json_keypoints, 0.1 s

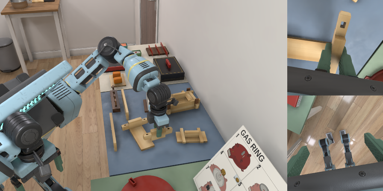R 427 -68 230, 0 0 -100, 0 -100 0, 110. L 513 423 77, 0 1 -100, 82 -57 -1, 15. Base. Camera 930 -270 878, -46 65 -60, 82 58 0
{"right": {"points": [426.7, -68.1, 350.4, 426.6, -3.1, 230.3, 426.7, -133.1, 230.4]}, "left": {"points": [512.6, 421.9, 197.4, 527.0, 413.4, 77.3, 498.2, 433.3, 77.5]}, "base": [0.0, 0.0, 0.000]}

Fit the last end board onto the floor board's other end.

{"right": {"points": [426.8, -67.9, 350.1, 426.8, -2.9, 230.2, 426.8, -132.9, 230.1]}, "left": {"points": [506.4, 382.5, 188.1, 517.8, 376.1, 68.1, 494.8, 390.2, 68.2]}, "base": [-0.1, 0.1, 0.000]}
